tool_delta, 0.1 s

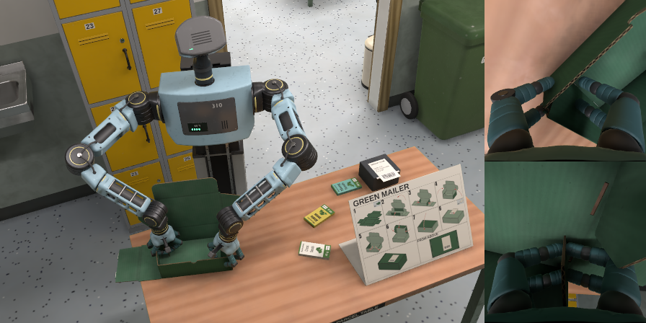R -388 1411 1156, -1 99 11, -92 4 -39, 0, tips 19 -7 108, 19 6 108, -19 7 102, -19 -5 101. L -172 1374 1079, -18 98 10, -77 -21 61, 32, tips 19 26 123, 19 -22 122, -19 -22 122, -19 22 122. Base. Camera 2223, -5 65 75, 100 8 0

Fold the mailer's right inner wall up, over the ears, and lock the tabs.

R500501509500502500500t500508493i500488489m500488497r500510498 L499497519514503502483t500498500i500507499m500507499r500493499 B500500500
